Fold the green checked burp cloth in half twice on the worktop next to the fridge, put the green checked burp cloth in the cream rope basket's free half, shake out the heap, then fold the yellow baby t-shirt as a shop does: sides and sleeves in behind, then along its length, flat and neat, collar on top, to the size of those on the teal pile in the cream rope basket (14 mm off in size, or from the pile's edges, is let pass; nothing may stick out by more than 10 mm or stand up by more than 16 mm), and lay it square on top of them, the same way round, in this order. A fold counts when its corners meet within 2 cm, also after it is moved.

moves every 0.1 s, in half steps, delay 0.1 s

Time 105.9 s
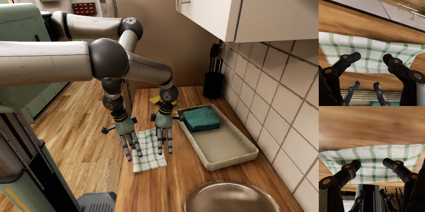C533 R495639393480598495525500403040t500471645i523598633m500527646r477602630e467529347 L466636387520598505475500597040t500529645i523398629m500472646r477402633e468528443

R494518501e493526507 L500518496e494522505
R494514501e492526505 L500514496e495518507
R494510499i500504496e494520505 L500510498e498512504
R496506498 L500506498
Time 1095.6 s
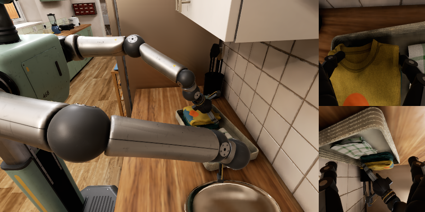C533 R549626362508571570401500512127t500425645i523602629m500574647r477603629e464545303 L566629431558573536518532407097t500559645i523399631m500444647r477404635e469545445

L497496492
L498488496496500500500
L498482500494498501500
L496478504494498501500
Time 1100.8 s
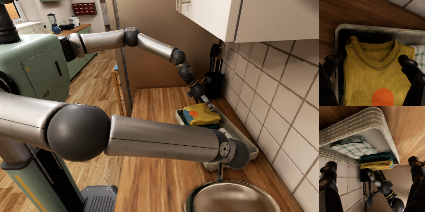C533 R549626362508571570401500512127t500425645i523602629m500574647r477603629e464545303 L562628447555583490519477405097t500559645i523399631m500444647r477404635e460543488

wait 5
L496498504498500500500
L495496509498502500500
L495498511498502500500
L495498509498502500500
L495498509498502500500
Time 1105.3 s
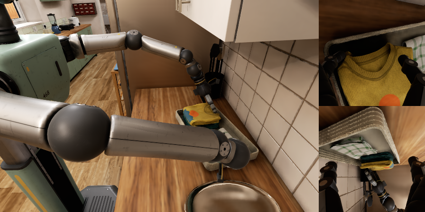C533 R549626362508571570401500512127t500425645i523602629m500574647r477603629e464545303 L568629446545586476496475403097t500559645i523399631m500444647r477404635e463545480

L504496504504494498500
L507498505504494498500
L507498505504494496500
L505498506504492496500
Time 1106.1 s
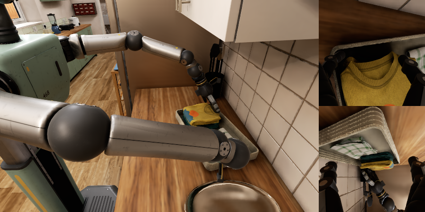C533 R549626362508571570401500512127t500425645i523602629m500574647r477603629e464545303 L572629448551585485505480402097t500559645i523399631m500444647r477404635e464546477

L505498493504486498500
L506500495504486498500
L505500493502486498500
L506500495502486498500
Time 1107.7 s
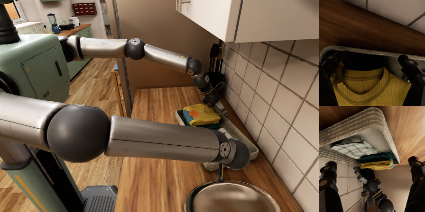C533 R549627362508571570401500512127t500425645i523602629m500574647r477603629e464545303 L577631442554583513532494405097t500559645i523399631m500444647r477404635e469550454

L486498502
L486498500
L488500499500498500500
L490500499
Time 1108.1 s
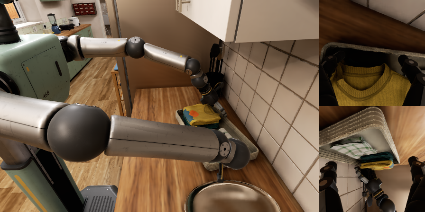C533 R549626362508571570401500512127t500425645i523602629m500574647r477603629e464545303 L576631442554583513532494406097t500559645i523399631m500444647r477404635e469549456

L490500499
hold
hold
L494496501
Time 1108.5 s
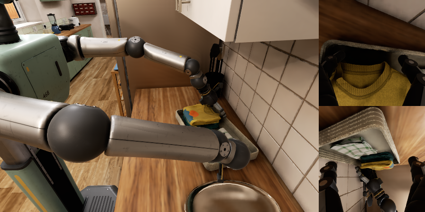C533 R549626362508571570401500512127t500425645i523602629m500574647r477603629e464545303 L575632442554583514533494406097t500559645i523399631m500444647r477404635e469549457

hold
hold
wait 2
L496498504
L499496508
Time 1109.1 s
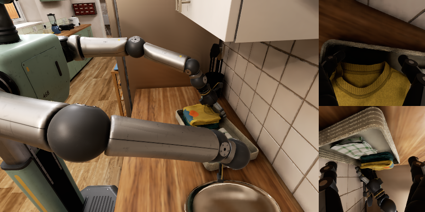C533 R549626362508571570401500512127t500425645i523602629m500574647r477603629e464545303 L575632442554583514533494406097t500559645i523399631m500444647r477404635e469549457

L501496508
L501496508
L499496508
L499494508498500500500
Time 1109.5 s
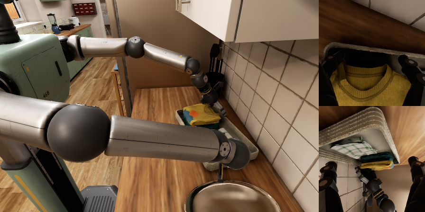C533 R549626362508571570401500512127t500425645i523602629m500574647r477603629e464545303 L576631443554583514533494406097t500559645i523399631m500444647r477404635e469549457

L499494508
L499494508498502498500
L495492507498504498500
L493488509498506500500
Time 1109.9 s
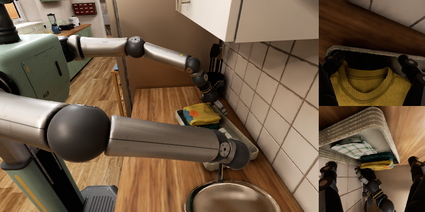C533 R549627362508571570401500512127t500425645i523602629m500574647r477603629e464545303 L577630445554583512532493406097t500559645i523399631m500444647r477404635e468549458

L493486509498506500500
L493486507498506500500
L493484507498506500500
L492486505498506502500
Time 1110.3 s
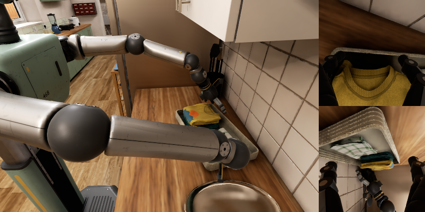C533 R549626362508571570401500512127t500425645i523602629m500574647r477603629e464545303 L576628446554583509528492404097t500559645i523399631m500444647r477404635e468547462

L488486503500504502500
L482484498502504502500
L479484496502502502500
L479486496502502504500
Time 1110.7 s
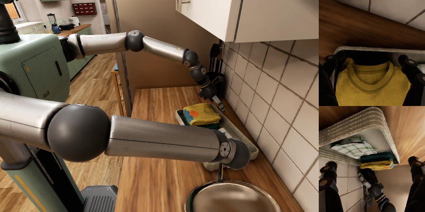C533 R549627362508571570401500512127t500425645i523602629m500574647r477603629e464545303 L574625446554584507525493403097t500559645i523399631m500444647r477404635e467544466

L481486496504502504500
L481484494
L481484494502502502500
L481484494502504504500
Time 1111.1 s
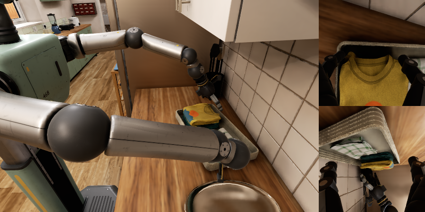C533 R549627362508571570401500512127t500425645i523602629m500574647r477603629e464545303 L571622445552585509524495403097t500559645i523399631m500444647r477404635e467541468

L481484496
L481486496502502502500
L481486496502502504500
L481484496504502504500
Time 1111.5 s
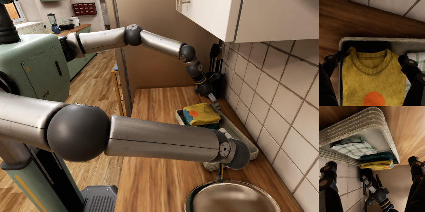C533 R549626362508571570401500512127t500425645i523602629m500574647r477603629e464545303 L567620444551586509522498402097t500559645i523399631m500444647r477404635e466538470

L481484494504502502500
L483486496502502502500
L488490497500502502500
hold
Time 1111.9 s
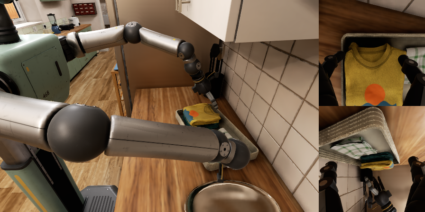C533 R549626362508571570401500512127t500425645i523602629m500574647r477603629e464545303 L564617443549586510520500402097t500559645i523399631m500444647r477404635e466535470

hold
hold
L492498499t500503500m500496500
L488494499t500507500m500493500
L482490498t500510500m500490500
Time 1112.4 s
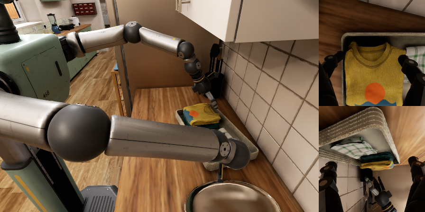C533 R549627362508571570401500512127t500425645i523602629m500574647r477603629e464545303 L564617442549587510520500402098t500559645i523399631m500443647r477404635e465534471

L474488497t500512500m500489500
L469486495m500489500
L469486495t500505501
L469484495t500505500
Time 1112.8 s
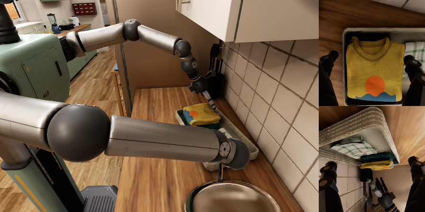C533 R549626362508571570401500512127t500425645i523602629m500574647r477603629e464545303 L559615442549587510520500402124t500571645i523399631m500430647r477404635e464532474

L469484495
L469486495
L473488495
L480490498
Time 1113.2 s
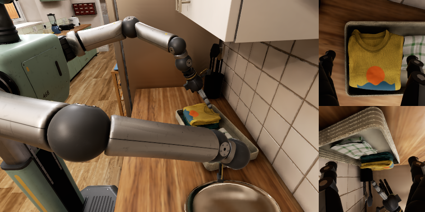C533 R549626362508571570401500512127t500425645i523602629m500574647r477603629e464545303 L553612440549586510520500402126t500576645i523399631m500426647r477404635e462529479

L488494499
L494498499
L496498498
hold
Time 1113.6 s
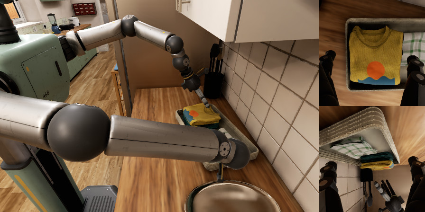C533 R549626362508571570401500512127t500425645i523602629m500574647r477603629e464545303 L551610440549587510520500402126t500576645i523399630m500426647r477404635e461528480

hold
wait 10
L498502504t500498500i500499499m500502500r500493494e504496496
L501504508e502500500
L501506510498500498500t500499500i500500499r500495495
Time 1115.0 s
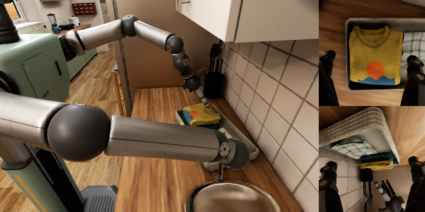C533 R549626362508571570401500512127t500425645i523602629m500574647r477603629e464544303 L551611440549587510520500402126t500575645i523399630m500427647r477404635e461528480

L501508510496500498500t500498500i500498498m500501500r500496496
L503504510t500496500i500498498m500504500
L501504510498500498500t500494500m500506500
L501506510498500498500t500492499m500504499
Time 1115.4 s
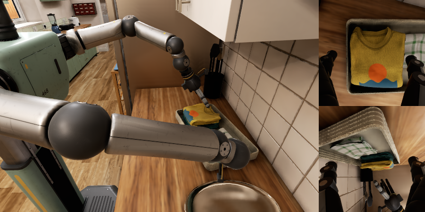C533 R549627362508571570401500512127t500425645i523602629m500574647r477603629e464544303 L552612442550586508520498402125t500572645i523400632m500430647r477402633e461529482

L501506510498500498500t500496499m500504499
L501504510498500498500t500495500m500504500
L501504510498500498500t500497500m500505500
L501504510498500498500t500494500m500505500
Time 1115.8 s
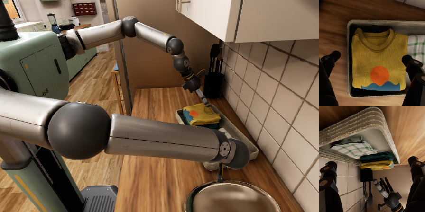C533 R549626362508571570401500512127t500425645i523602629m500574647r477603629e464544303 L553614444551586507520496402112t500566645i523400632m500436646r477402633e460530484

L501504510496500498500t500492500m500506500
L501506508t500491500m500505500
L501506508498500498500t500492500m500505500
L503506510498500498500t500493500m500505500
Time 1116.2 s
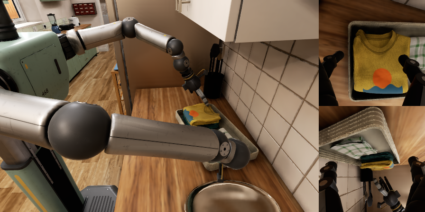C533 R549626362508571570401500512127t500425645i523602629m500574647r477603629e464544303 L554615446551586505520494402098t500558645i523400632m500442647r477402633e460531486

L503504510498500498500t500494500m500505500
L501504510498500498500t500494499m500505500
L501506510498500498500t500494499m500505500
L501506508498500498500t500494500m500505500
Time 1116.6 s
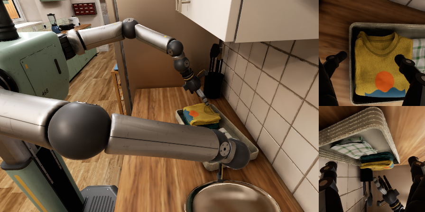C533 R549626362508571570401500512127t500425645i523602629m500574647r477603629e464544303 L555617448552585504520492402086t500551645i523400632m500448646r477402633e459533488

L501504508498500498500t500494500m500506500
L501504510496500498500t500494500m500505500
L503506510t500494500m500506500
L503506510498500496500t500494500m500505500
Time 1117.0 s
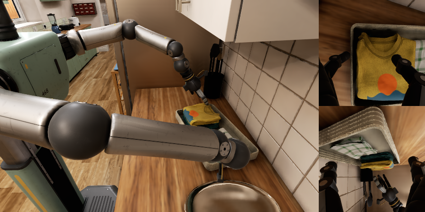C533 R549626362508571570401500512127t500425645i523602629m500574647r477603629e464544303 L555619450553585502519490402073t500545645i523400632m500454646r477402633e458534490

L501506508498500496500t500496500m500506500
L501504508t500496500m500505500
L501504508498500498500t500496500m500506500
L501504510498500498500t500495500m500505500
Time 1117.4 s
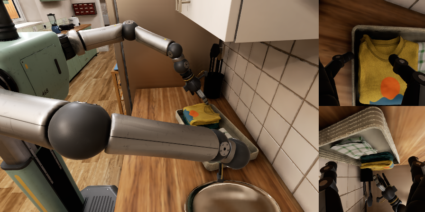C533 R549626362508571570401500512127t500425645i523602629m500574647r477603629e464544303 L557620452555584500519488403062t500540645i523400632m500460646r477402633e458536491

L501506510496500498500t500495500m500506500
L503504508t500495500m500505500
L501506508498500498500t500495500m500506500
L501504508498500498500t500495500m500505500
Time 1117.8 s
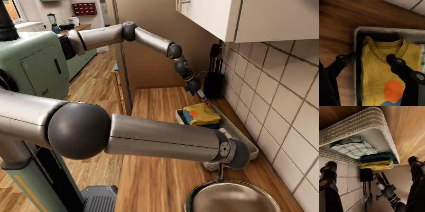C533 R549626362508571570401500512127t500425645i523602629m500574647r477603629e464544303 L558622454555583499519486403051t500535645i523400632m500466646r477402633e457537493

L501506510498500498500t500494500m500506500
L501504510498500498500t500495500m500505500
L501506508498500498500t500495500m500505500
L501506506t500495500m500505500
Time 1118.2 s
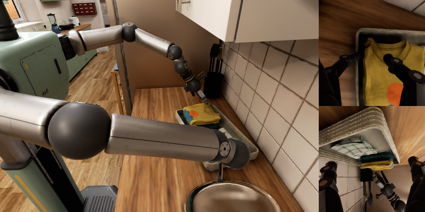C533 R549626362508571570401500512127t500425645i523602629m500574647r477603629e464544303 L558623456556583497519484403040t500530645i523400632m500472647r477402633e456538494

L498508502t500495500m500505500
L498508500t500498500m500502500
L498508498t500498500i500498498m500502500r500497497
L496508500498500500500i500497497r500496496
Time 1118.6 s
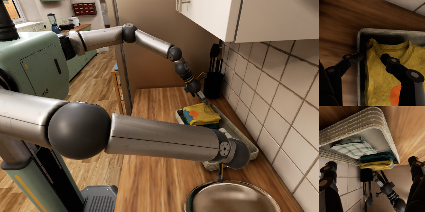C533 R549626362508571570401500512127t500425645i523602629m500574647r477603629e464544303 L559625457557582497519483403030t500525645i523400632m500477646r477402633e456540494

L496508500t500498500
L496508500i500498498m500501500r500496497
L498508500500500498500i500497497r500495496
L498508500t500499500
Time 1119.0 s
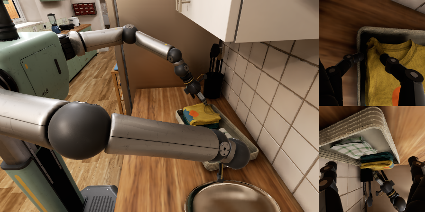C533 R549626362508571570401500512127t500425645i523602629m500574647r477603629e464544303 L559628457556582496519482403027t500523645i523401632m500478646r477402633e456541494

L496506500t500499500i500497497m500501500r500499499
L498504498t500499500i500496496r500499499
L498502498502500502500t500496500m500504500
L498502498t500499500i500496497m500501500
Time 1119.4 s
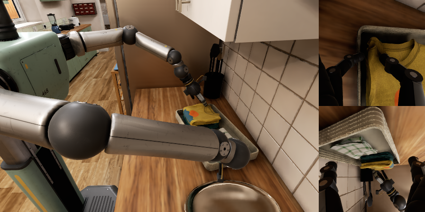C533 R549626362508571570401500512127t500425645i523602629m500574647r477603629e464544303 L559629457557582496519482403026t500522645i523402633m500479646r477399631e456542495

L498500498504500500500t500499500i500497497m500501500r500499499
L496500500504500500500t500498500i500496496m500502500r500498498
L496500498t500499500i500498498m500501500
L498500500502500502500i500500501m500501500r500499499
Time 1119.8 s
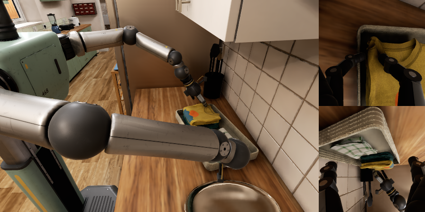C533 R549626362508571570401500512127t500425645i523602629m500574647r477603629e464544303 L559630457557582498519485403022t500521645i523399631m500481646r477400631e457542493

Lt500498500i500499499m500502500r500497498
Lt500499500i500501501m500501500r500498498
L496498498m500501500
Li500498498
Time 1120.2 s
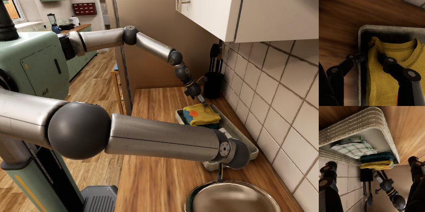C533 R549626362508571570401500512127t500425645i523602629m500574647r477603629e464544303 L559630457556583499519486403018t500519645i523400631m500483646r477399631e457542492

Lt500499500i500498498m500501500
Li500499499r500501501
Lr500502502
Lm500501500
Lt500499500r500502502
Lr500501500
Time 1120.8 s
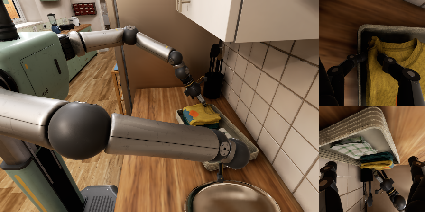C533 R549626362508571570401500512127t500425645i523602629m500574647r477603629e464544303 L559630457556583499519486403017t500518645i523401633m500484646r477399631e457542492

L498498498m500501500
Lt500499500r500499499
hold
Lm500501500
Lt500499500
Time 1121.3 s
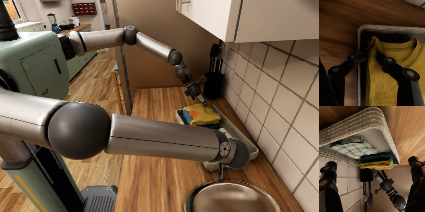C533 R549626362508571570401500512127t500425645i523602629m500574647r477603629e464544303 L559630457556583499519486403015t500517645i523401633m500485646r477402633e457542492

Lt500496499m500505498r500498498
L498498498t500493497i500501500m500510496r500501500
L498498496t500489496i500504503m500515494r500503503
L497498494i500506504r500505504
Li500504503m500509497r500504503
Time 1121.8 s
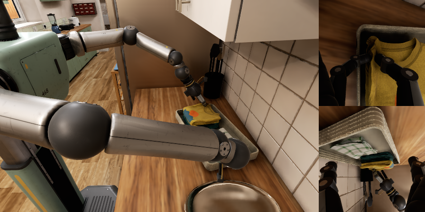C533 R549626362508571570401500512127t500425645i523602629m500574647r477603629e464544303 L559630457556583499519486403002t500512643i523405635m500493643r477405636e458542492

L498496498i500502502r500504503
Lt500493497r500504502
Lt500492497m500510496r500503502
L498498500i500501500
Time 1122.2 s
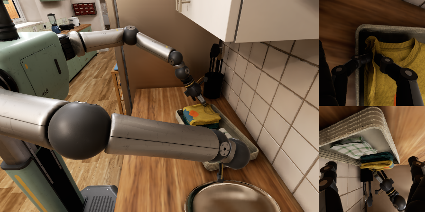C533 R549626362508571570401500512127t500425645i523602629m500574647r477603629e464544303 L559630456556583499519486403001t500512643i523411640m500493644r477410639e458542492

Li500502501r500504503
Li500503502r500503502
Li500505503r500501501
Li500504502r500499499
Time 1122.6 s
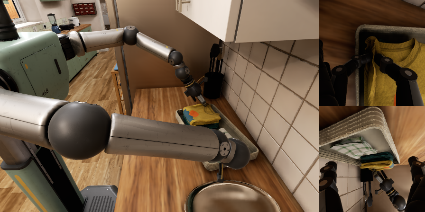C533 R549626362508571570401500512127t500425645i523602629m500574647r477603629e464544303 L559630456556583499519486403001t500512644i523413641m500493644r477413642e458542492

Li500502501
Li500502501
Li500503501r500502501
Li500502501r500503502
Li500502501r500504502
